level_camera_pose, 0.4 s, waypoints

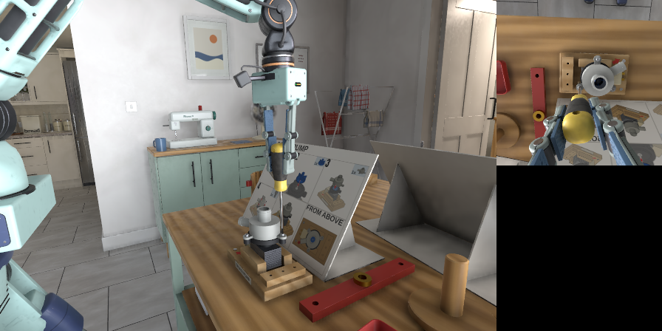R 62 110 565, 0 100 0, -68 0 73, 31. Base. Camera 374, -1 20 98, 100 4 0
R515527391500600500432500573031 B500500500

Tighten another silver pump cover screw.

R515528392500600500520500598022
